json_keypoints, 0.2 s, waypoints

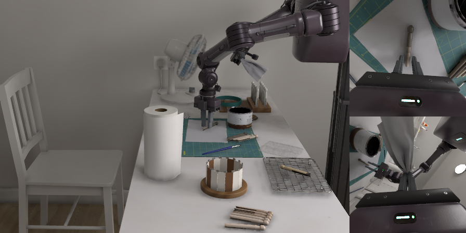R 336 -232 273, -4 99 -11, -50 7 86, 3. L 484 3 24, 0 0 -100, -83 56 0, 22. Base. Camera 441 1961 687, 9 -95 -31, -100 -9 0
{"right": {"points": [340.3, -351.2, 286.0, 341.3, -232.8, 263.2, 329.9, -231.1, 282.7]}, "left": {"points": [484.3, 3.4, 144.2, 466.6, 14.7, 24.2, 501.9, -8.9, 24.3]}, "base": [0.0, 0.0, 0.000]}

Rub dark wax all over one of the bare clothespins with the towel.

{"right": {"points": [340.2, -351.6, 286.0, 340.5, -233.1, 264.2, 330.5, -231.6, 281.4]}, "left": {"points": [469.3, -18.3, 144.5, 451.5, -6.8, 24.4, 486.8, -30.5, 24.5]}, "base": [0.1, 0.0, 0.000]}
